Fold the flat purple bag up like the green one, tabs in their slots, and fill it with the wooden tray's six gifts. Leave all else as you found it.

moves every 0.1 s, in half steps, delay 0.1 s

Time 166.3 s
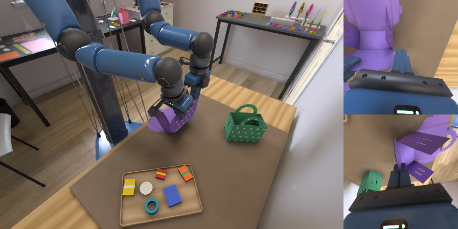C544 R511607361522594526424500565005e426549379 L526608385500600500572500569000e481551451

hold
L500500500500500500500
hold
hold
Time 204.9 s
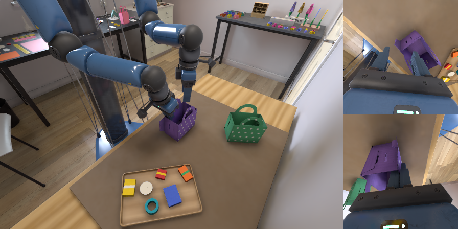C544 R501618369523594526424500565005e415553385 L517603386501600500501500400057e477552454

L500520500500500500503
L502512499
hold
hold
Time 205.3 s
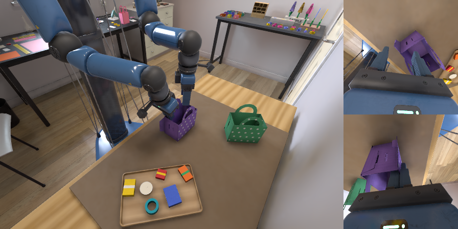C544 R501618369522594526424500565005e415553385 L516607385501600500502500400060e477552455

hold
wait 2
L500516500
L500534500501500502500
L500540500
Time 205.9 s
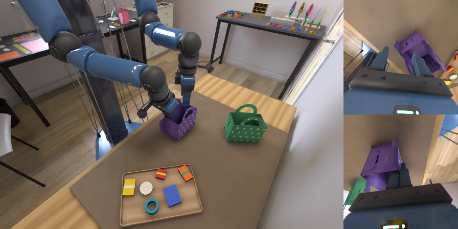C544 R501618369522594526424500565005e415553385 L516609386501600500502500400060e477552455

L501536497
L503522489
L506506483500498500490
L510498485
